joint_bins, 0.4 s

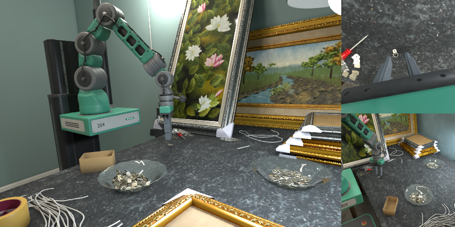R joints -28 6 27 114 1 33 -5, 386 166 45, 0 -1 -100, 53 -85 1, 34. Torso joints 485. Camera 1041 -557 304, -65 74 -16, 76 65 -7

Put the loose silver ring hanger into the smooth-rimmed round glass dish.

126 131 129 126 127 127 128 79 128
